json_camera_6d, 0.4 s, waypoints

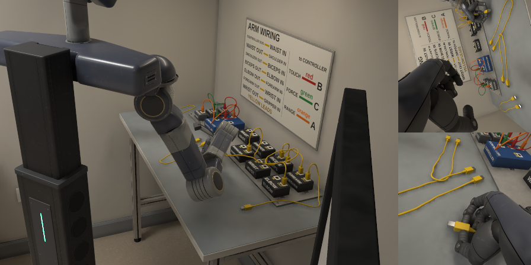R 12 112 1680, -41 81 43, 11 -42 90, 2, tips 18 33 106, 21 56 109, 7 44 71, -10 40 63, -21 39 57. L -352 -183 1708, 37 17 91, -89 -22 40, 24, tips 17 -20 106, 17 -74 107, 6 -44 74, -10 -40 66, -21 -39 60. Base. Camera 1637, 3 -90 -43
{"right": {"position": [0.012, 0.112, 1.680], "rotation": [-0.907, -0.412, -0.083, 0.110, -0.423, 0.900], "gripper": 0.002, "thumb": [0.018, 0.033, 0.106], "index": [0.021, 0.056, 0.109], "middle": [0.007, 0.044, 0.071], "ring": [-0.010, 0.040, 0.063], "little": [-0.021, 0.039, 0.057]}, "left": {"position": [-0.352, -0.183, 1.708], "rotation": [-0.265, 0.962, -0.066, -0.890, -0.218, 0.401], "gripper": 0.024, "thumb": [0.017, -0.020, 0.106], "index": [0.017, -0.074, 0.107], "middle": [0.006, -0.044, 0.074], "ring": [-0.010, -0.040, 0.066], "little": [-0.021, -0.039, 0.060]}, "base": [0.000, 0.000, 0.000]}

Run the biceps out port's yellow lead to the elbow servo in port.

{"right": {"position": [0.033, 0.065, 1.634], "rotation": [-0.930, -0.362, 0.054, 0.213, -0.415, 0.885], "gripper": 0.000, "thumb": [0.019, 0.047, 0.099], "index": [0.021, 0.041, 0.100], "middle": [0.007, 0.044, 0.067], "ring": [-0.010, 0.040, 0.059], "little": [-0.020, 0.040, 0.054]}, "left": {"position": [-0.352, -0.183, 1.708], "rotation": [-0.265, 0.962, -0.066, -0.890, -0.218, 0.401], "gripper": 0.024, "thumb": [0.017, -0.020, 0.106], "index": [0.017, -0.073, 0.107], "middle": [0.006, -0.044, 0.074], "ring": [-0.010, -0.040, 0.066], "little": [-0.021, -0.039, 0.059]}, "base": [0.000, 0.000, 0.000]}
